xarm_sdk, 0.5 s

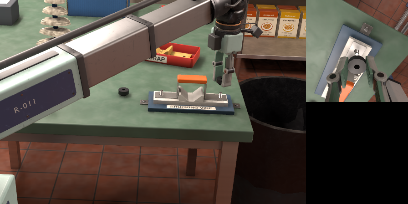R 574 -573 84, 0 0 -100, -87 -49 0, 28. Base. Camera -663 -397 653, 89 0 -46, 2 -100 4
arm.set_servo_cartesian([574.2, -573.1, 84.4, 179.8, -0.1, -60.7])
arm.set_gripper_position(252)
base.move(0.0, 0.0, 0.0)

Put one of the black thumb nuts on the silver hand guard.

arm.set_servo_cartesian([574.3, -573.2, 49.9, 179.8, -0.1, -67.9])
arm.set_gripper_position(0)
base.move(0.0, 0.1, 0.0)
